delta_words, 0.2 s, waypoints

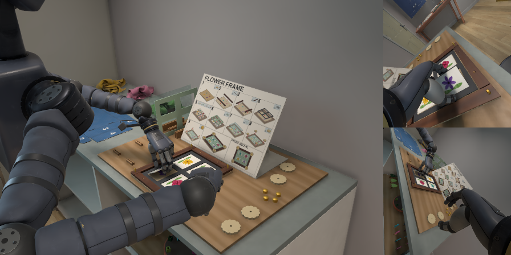R 8 541 691, 17 91 37, 0 -38 93, 48, tips 15 15 125, 23 78 126, 6 78 125, -10 40 66, -21 39 60. L -146 701 1098, 5 100 -6, -63 8 78, 53, tips 14 -13 125, 24 -81 125, 7 -81 125, -10 -40 66, -21 -39 59. Base. Camera 748, -2 44 90, 100 5 0

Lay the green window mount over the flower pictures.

R right 0t500500500i500500500m500499500r500500500l500500500 L right 4 down 1 near 3 tipnear 1 tipright 1 open 3t500502500i500498500m500499500r500500500l500500499 B500500500
